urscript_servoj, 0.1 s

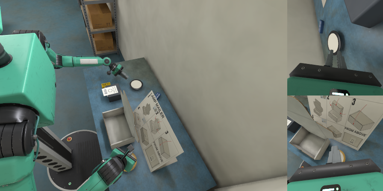R joints -14 40 8 134 -122 73 -17, 443 -289 239, 50 45 -74, 66 -75 -1, 0. L joints -6 36 -3 92 80 -41 34, 562 373 68, 68 -50 -55, -44 33 -84, 13. Torso joints 822. Base. Camera 384 -505 1039, 22 55 -81, 96 -28 8
servoj([-0.2461, 0.6918, 0.1318, 2.3302, -2.1375, 1.2744, -0.2968]) # right
rq_move(255) # right
servoj([-0.1118, 0.6350, -0.0478, 1.6092, 1.3982, -0.7071, 0.5932]) # left
rq_move(224) # left
set_torso([0.822])
set_base([0.000, 0.000, 0.0000])

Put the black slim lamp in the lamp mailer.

servoj([-0.2464, 0.6936, 0.1346, 2.3291, -2.1341, 1.2745, -0.2980]) # right
servoj([-0.0775, 0.6015, -0.0743, 1.5527, 1.3970, -0.6958, 0.5545]) # left
set_base([0.000, 0.000, -0.0003])
